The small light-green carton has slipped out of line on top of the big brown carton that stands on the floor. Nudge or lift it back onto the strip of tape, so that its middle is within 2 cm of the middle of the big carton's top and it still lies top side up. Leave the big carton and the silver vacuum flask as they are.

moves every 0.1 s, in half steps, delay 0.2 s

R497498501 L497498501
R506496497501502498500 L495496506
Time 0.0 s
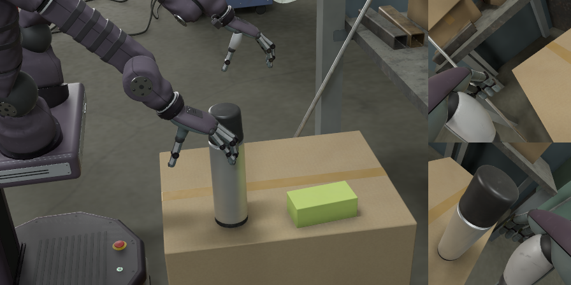C530 R484688559500600500599500514114t515476637i521609641m504609641r487610636l472611618e387575563 L516685680500600500401500486114t515524637i521391641m504391640r487390636l472389618e409583688

R519492490501508498500 L492492516
R533490484500512496500 L488488523
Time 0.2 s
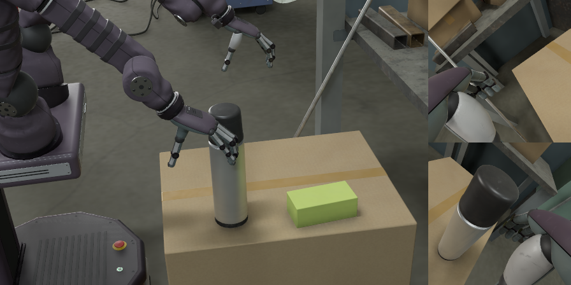C530 R484688559500600500599500514114t515476637i521609641m504609641r487610636l472611618e387575563 L516685680500600500401500486114t515524637i521391641m504391640r487390636l472389618e409583688

R541488481501516494500 L487486529
R545488478501518494500 L485484528
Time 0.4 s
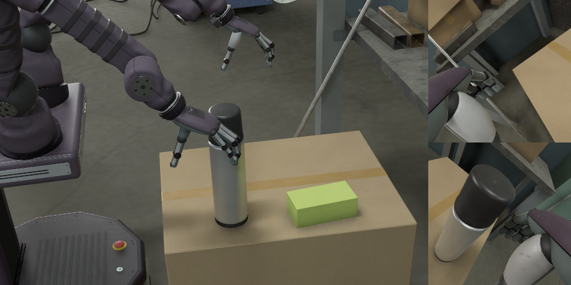C530 R486687558501600500599499511114t515476637i521609641m504609641r487610636l472611618e388575563 L515684681500600500401500486114t515524637i521391641m504391640r487390636l472389618e408583688

R548488478501520494500 L486486531
R552488478501520494500 L483484532
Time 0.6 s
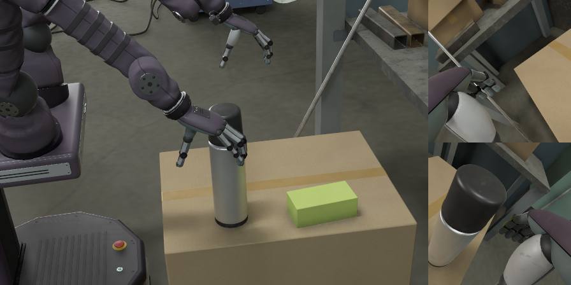C530 R490687556502600501600498507114t515476637i521609641m504609641r487610636l472611618e390575563 L514683684500600500401500486114t515524637i521391641m504391640r487390636l472389618e407582690

R557486478500522491500 L482482538
R564484477501526489500 L480480539
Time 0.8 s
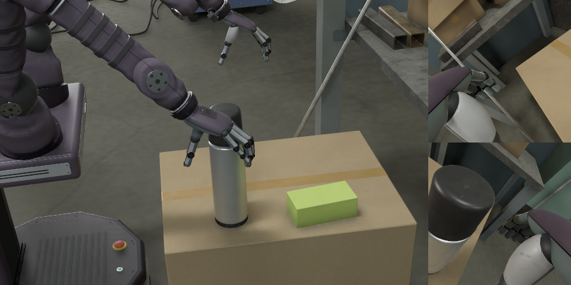C530 R493686555503600501600497502114t515476637i521609641m504609641r487610636l472611618e393576564 L513682685500600500401500486114t515524637i521391641m504391640r487390636l472389618e406581692

R568482477499528488500 L480478543
R581482479500534487500 L477476549
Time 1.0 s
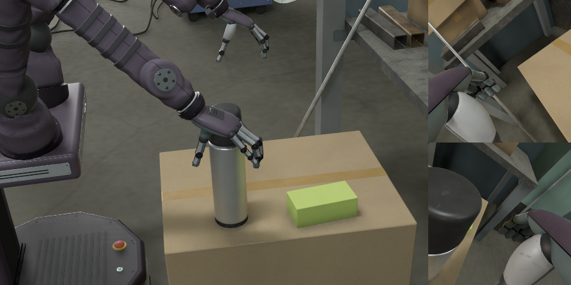C530 R499685552506600502600495494114t515476637i521609641m504609641r487610636l472611618e397576567 L512681689500600500401500486114t515524637i521391641m504391640r487390636l472389618e404580694

R592484483500540487500 L474474554
R599488491501544485500 L478476547
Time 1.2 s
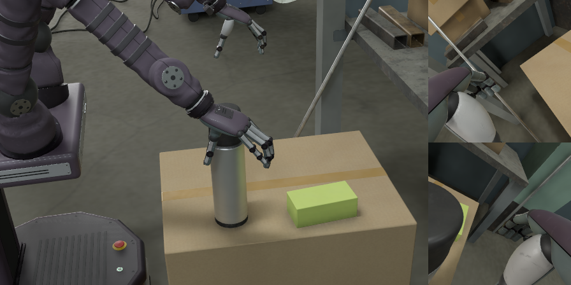C530 R506684550509600502598491485114t515476637i521609641m504609641r487610636l472611618e403576573 L510679693500600500401500486114t515524637i521391641m504391640r487390636l472389618e402579697

R599492500502546483500 L481482535
R594498511502546483500 L488490519
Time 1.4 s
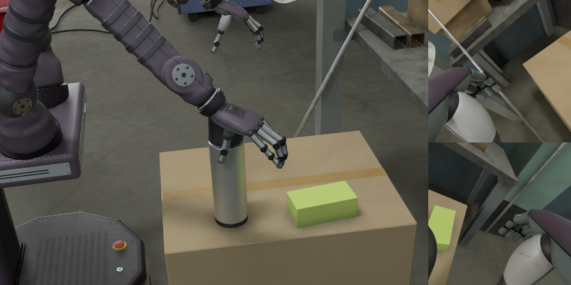C530 R515683548513599501595488473114t515476637i521609641m504609641r487610636l472611618e410577581 L508677698500600500401500486114t515524637i521391641m504391640r487390636l472389618e400578700

R589500519504546484500 L493496510
R582506529503546486500
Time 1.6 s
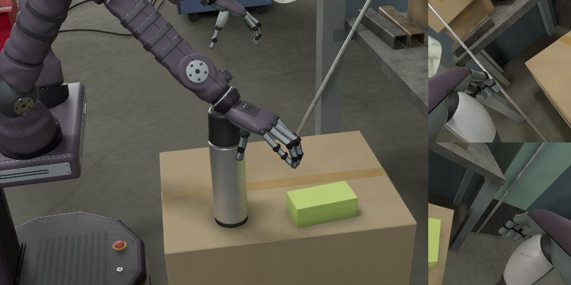C530 R524682548518598500590483460114t515476637i521609641m504609641r487610636l472611618e419581592 L507675701500600500401500486114t515524637i521391641m504391640r487390636l472389618e398577703

R576512535503546486500
R571518546501546485500
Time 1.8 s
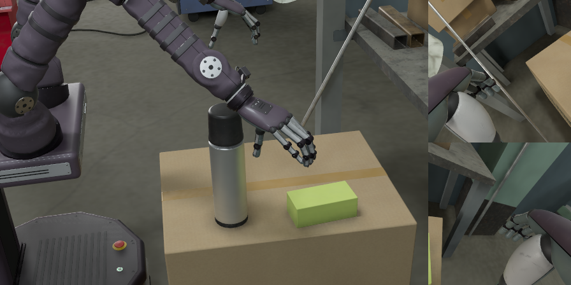C530 R532682550522597498583480448114t515476637i521609641m504609641r487610636l472611618e427587603 L506675701500600500401500486114t515524637i521391641m504391640r487390636l472389618e397577704

R564522549502546483500
R556528556502546483500e539618606
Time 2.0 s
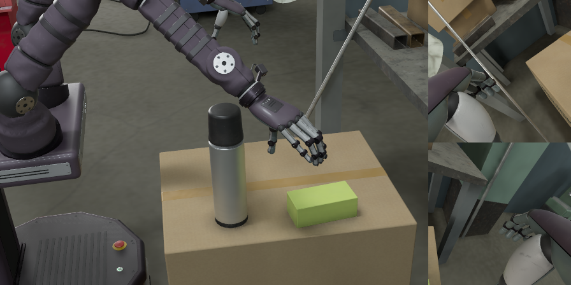C530 R539683553526597496574477436114t515476637i521609641m504609641r487610636l472611618e433594613 L506675701500600500401500486114t515524637i521391641m504391640r487390636l472389618e397577704

R550532560503546486500
R545538562503546486500
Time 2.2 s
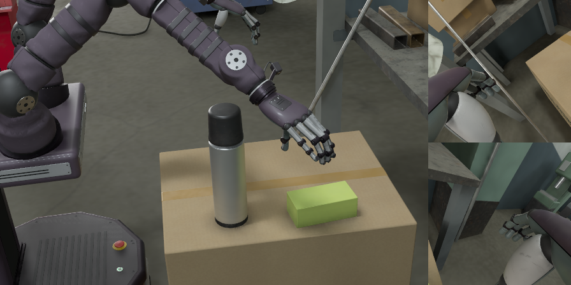C530 R545684557530595493563475427114t515476637i521609641m504609641r487610636l472611618e438604624 L506675701500600500401500486114t515524637i521391641m504391640r487390636l472389618e397577704

R539540563503546486500
R530546563502546483500
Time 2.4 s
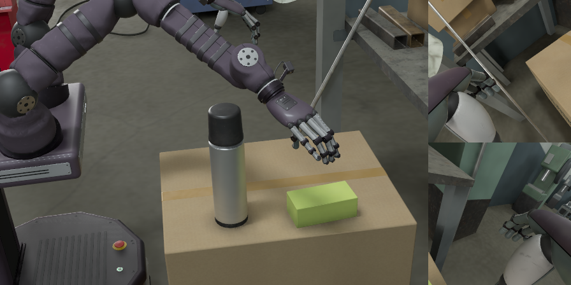C530 R550687562532594489551473418114t515476637i521609641m504609641r487610636l472611618e440614632 L506675701500600500401500486114t515524637i521391641m504391640r487390636l472389618e397577704

R524546562504544484500
R516546556503542486500
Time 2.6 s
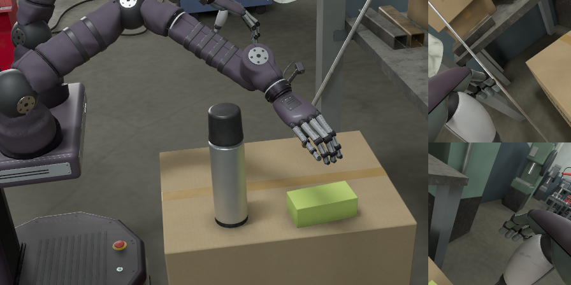C530 R553690566534593486541472413114t515476637i521609641m504609641r487610636l472611618e442623638 L506675701500600500401500486114t515524637i521391641m504391640r487390636l472389618e397577704

R512544547504536488500
R505536534502528492500
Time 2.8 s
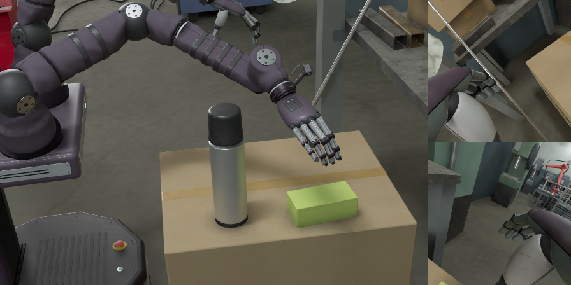C530 R556695573537591481524471407114t515476637i521609641m504609641r487610636l472611618e443633642 L506675701500600500401500486114t515524637i521391641m504391640r487390636l472389618e397577704

R501524521501520494500
R499512511
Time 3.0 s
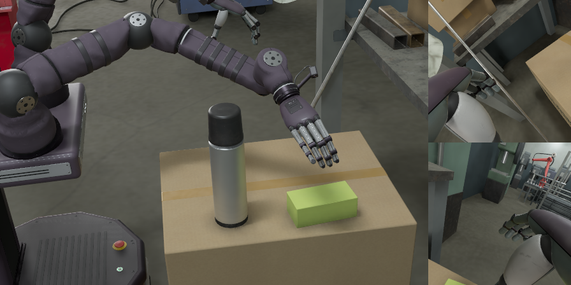C530 R557699577538590478512471405114t515476637i521609641m504609641r487610636l472611618e445639644 L506675701500600500401500486114t515524637i521391641m504391640r487390636l472389618e397577704

hold
hold
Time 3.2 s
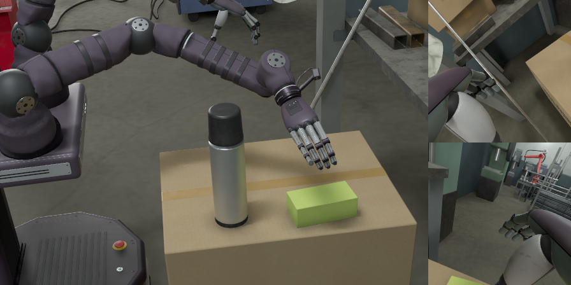C530 R557701578538589476506471404114t515476637i521609641m504609641r487610636l472611618e445643644 L506675701500600500401500486114t515524637i521391641m504391640r487390636l472389618e397577704

hold
hold
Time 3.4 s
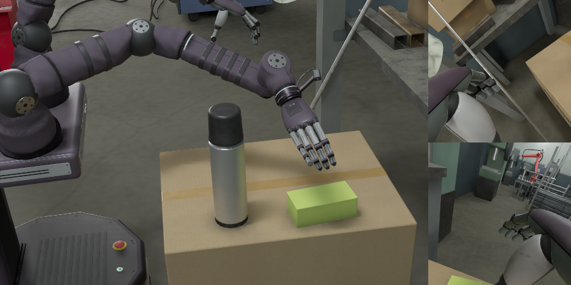C530 R557701579538589476506471404114t515476637i521609641m504609641r487610636l472611618e445644644 L506675701500600500401500486114t515524637i521391641m504391640r487390636l472389618e397577704

hold
R496496498 L498496499
L496496498
hold
R498496499
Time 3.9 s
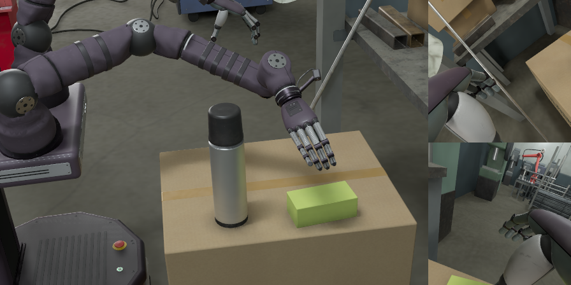C530 R557701579538589476506471404114t515476637i521609641m504609641r487610636l472611618e445644644 L506675701500600500401500486114t515524637i521391641m504391640r487390636l472389618e397577704

hold
hold
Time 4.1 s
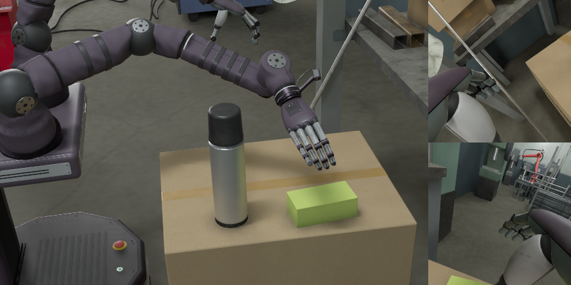C530 R557701578538589476506471404114t515476637i521609641m504609641r487610636l472611618e445644644 L506675701500600500401500486114t515524637i521391641m504391640r487390636l472389618e397577704

R498512499
R498532499t500504502i500495500m500494500r500495500l500496502
R500566500m500490500
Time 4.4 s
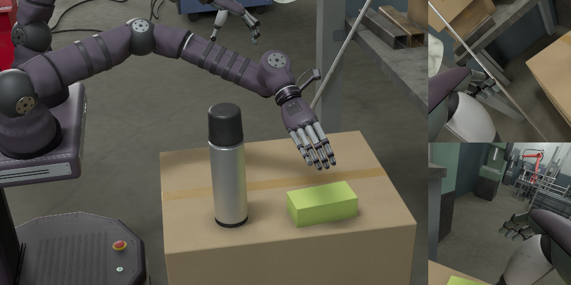C530 R557701578538589476506471404114t515476637i521609641m504609641r487610636l472611618e445644644 L506675701500600500401500486114t515524637i521391641m504391640r487390636l472389618e397577704

R500592500i500495500m500495500r500495500
R500616500t500506501i500495500m500495500r500495500l500495501
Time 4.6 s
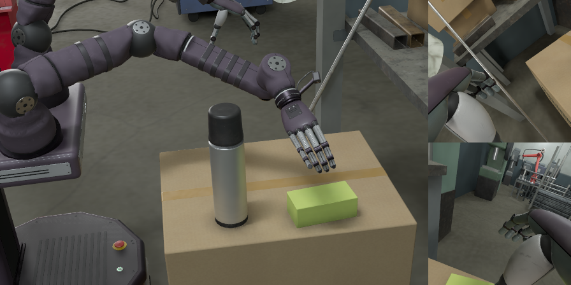C530 R557704578538589476506471404114t515477638i521607641m504606640r488607636l472609619e446645644 L506675701500600500401500486114t515524637i521391641m504391640r487390636l472389618e397577704

R498624499t500504501i500499500m500499500r500495500
R497616501t500508502i500497500m500497500
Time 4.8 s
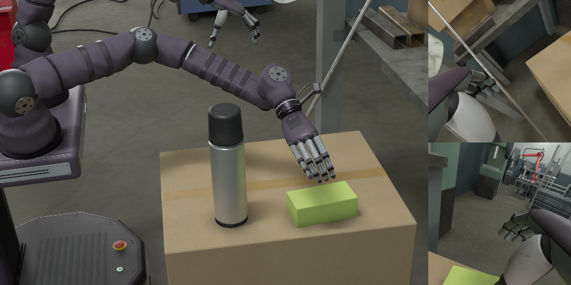C530 R557713579538589475506471404108t515480639i521604641m504602641r488605636l472607620e446650643 L506675701500600500401500486114t515524637i521391641m504391640r487390636l472389618e397577704

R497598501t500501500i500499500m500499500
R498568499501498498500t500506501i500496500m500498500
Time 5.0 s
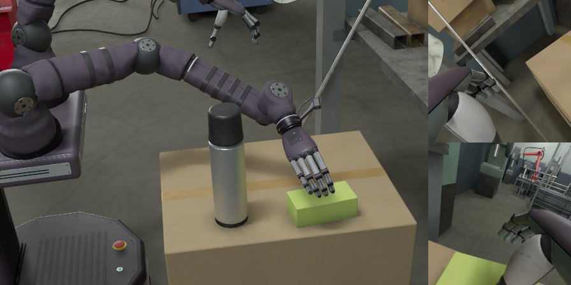C530 R557724578538589475506471404103t515483640i521602641m504600641r488601636l472603621e447657643 L506675701500600500401500486114t515524637i521391641m504391640r487390636l472389618e397577704

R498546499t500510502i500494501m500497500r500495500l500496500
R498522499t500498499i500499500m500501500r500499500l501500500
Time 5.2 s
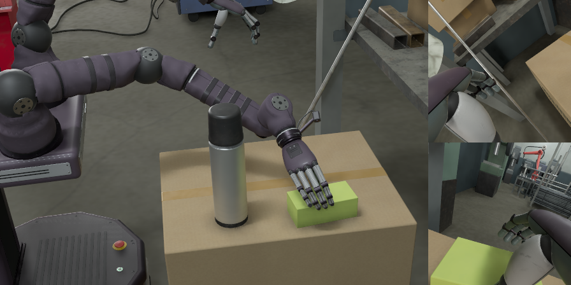C530 R557733579538589475506471404099t515486640i521601641m504599641r488600636l472603621e448663641 L506675701500600500401500486114t515524637i521391641m504391640r487390636l472389618e396577704

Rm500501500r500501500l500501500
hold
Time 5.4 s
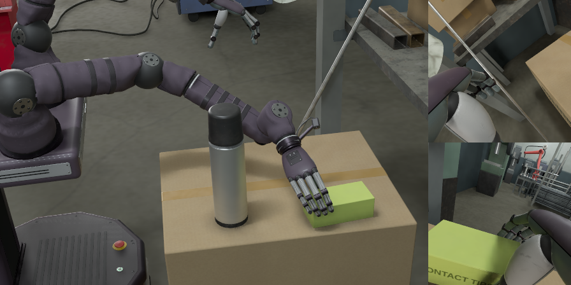C530 R557736579539589476506471404091t515492641i521597641m504598641r488598636l472600621e448667641 L506675701500600500401500486114t515524637i521391641m504391640r487390636l472389618e396577704

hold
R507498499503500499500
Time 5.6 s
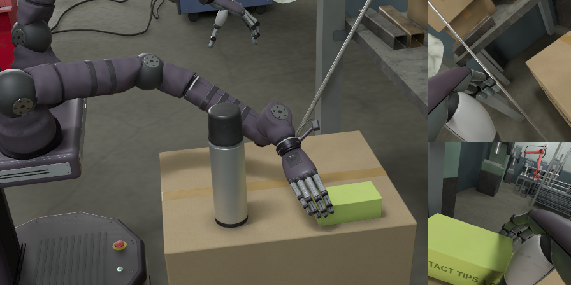C530 R557737579539589476506471404098t515486640i521599641m504599641r488599636l472603621e448668640 L506675701500600500401500486114t515524637i521391641m504391640r487390636l472389618e396577704

R519498499505498498500
R538502497508494497500
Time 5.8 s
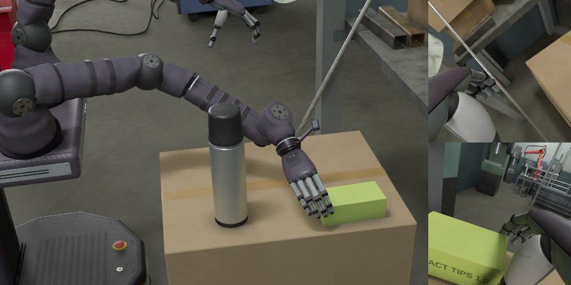C530 R557737579539589476506472404100t515484639i521599641m504599641r488600636l472603621e448668640 L506675701500600500401500486114t515524637i521391641m504391640r487390636l472389618e397577704

R553502498513490496500
R558504497513490496500
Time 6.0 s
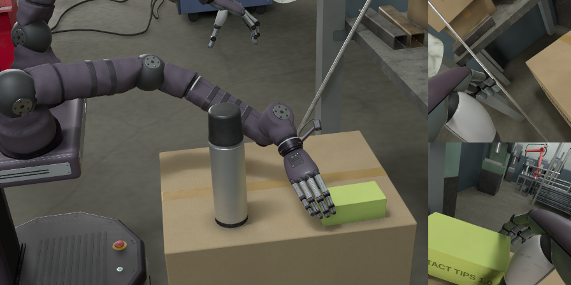C530 R559737579540589478507473404100t515484639i521599641m504599641r488600636l472603621e448667639 L506675701500600500401500486114t515524637i521391641m504391640r487390636l472389618e397577704

R554502496513490496500
R540500496511492497500
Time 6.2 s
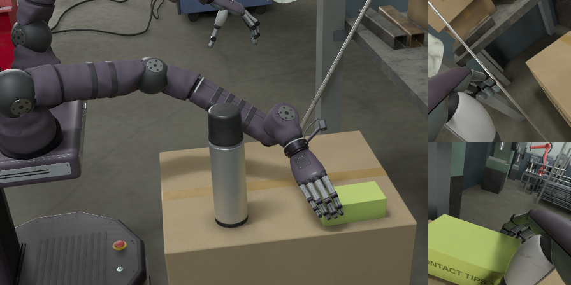C530 R564738579541589483509477403100t515484639i521599641m504599641r488600636l472603621e451668635 L506675701500600500401500486114t515524637i521391641m504391640r487390636l472389618e397577704

R527496496509494496500
R514496498
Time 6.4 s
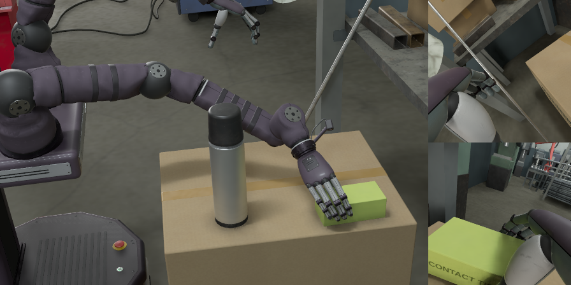C530 R569738578542590487512480403100t515484639i521599641m504599641r488600636l472603621e453669629 L506675701500600500401500486114t515524637i521391641m504391640r487390636l472389618e396577704

hold
hold
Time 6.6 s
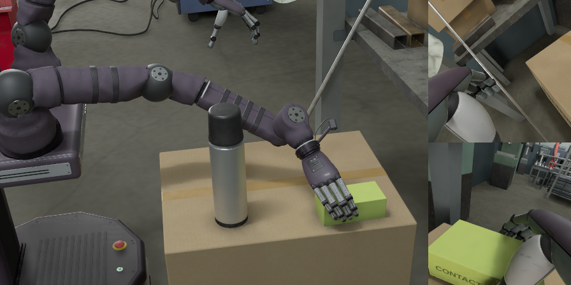C530 R572738578544589490513483402100t515484639i521599641m504599641r488600636l472603621e455669626 L506675701500600500401500486114t515524637i521391641m504391640r487390636l472389618e396577704

hold
hold
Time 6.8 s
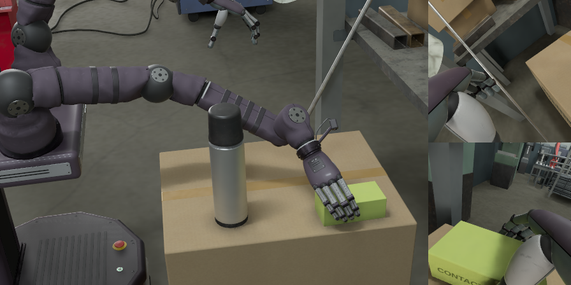C530 R572738578544589490513483402100t515484639i521599641m504599641r488600636l472603621e455669625 L506675701500600500401500486114t515524637i521391641m504391640r487390636l472389618e396577704

hold
R497500501
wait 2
R497498501
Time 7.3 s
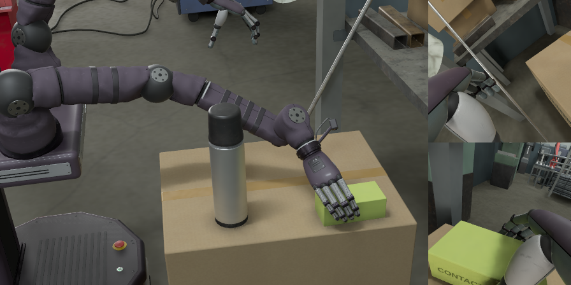C530 R572738578544589490513483402100t515484639i521599641m504599641r488600636l472603621e455669625 L506675701500600500401500486114t515524637i521391641m504391640r487390636l472389618e396577704

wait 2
R500498500499498497500
R503498499498498495500
R505498498499496493500
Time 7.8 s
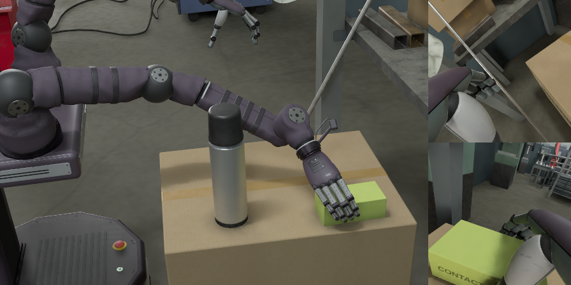C530 R572739579544589490513483402100t515484639i521599641m504599641r488600636l472603621e455669625 L506675701500600500401500486114t515524637i521391641m504391640r487390636l472389618e396577704

R505496498498496490500
R505496498
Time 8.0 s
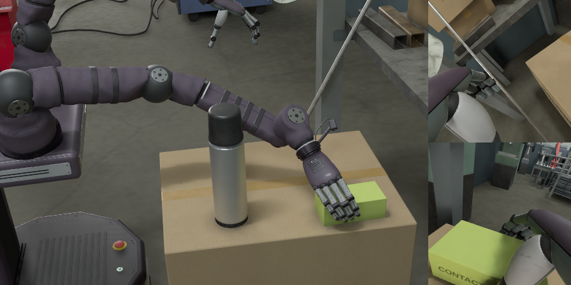C530 R573739579545589490514482403100t515484639i521599641m504599641r488600636l472603621e455670625 L506675701500600500401500486114t515524637i521391641m504391640r487390636l472389618e396577704

R504498500499498493500
hold
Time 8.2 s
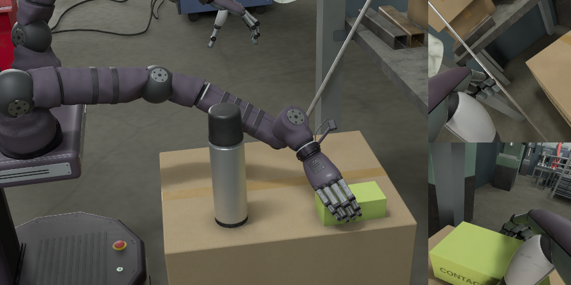C530 R573738578547588491515482403100t515484639i521599641m504599641r488600636l472603621e454670626 L506675701500600500401500486114t515524637i521391641m504391640r487390636l472389618e396577704

hold
hold
